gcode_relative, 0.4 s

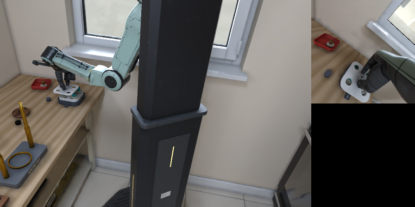R 543 279 111, -1 0 -100, 81 -59 -1, 11, tips 19 35 148, 21 75 150, 9 53 76, -14 50 68. Base. Camera -738 393 841, 73 -39 -56, -43 -90 8

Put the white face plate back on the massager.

G91 G1 X14.6 Y-21.7 Z-6.4 A0.1 B0.3 C1.3 S0.0
M100 (ring) 0.0 1.9 -0.6
